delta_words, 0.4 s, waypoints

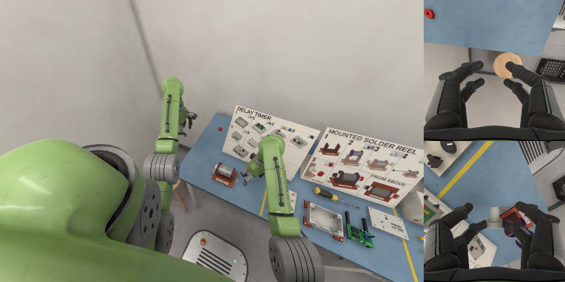R 190 639 297, -7 100 3, -89 -5 -46, 74, tips 19 -45 146, 18 45 147, -18 20 144, -18 -20 144. L -147 546 520, 3 100 8, -36 8 -93, 38, tips 18 27 147, 18 -27 147, -18 -27 147, -18 27 147. Base. Head 26 51. Camera 745, 0 78 63, 100 0 0

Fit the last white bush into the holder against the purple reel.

R left 7 up 8 away 2 tipnear 1 cw 26 tipleft 3 close 1t500500500i500501500m500483493r500517493 L right 0 close 1t500500500i500500499m500500500r500500500 B500500500
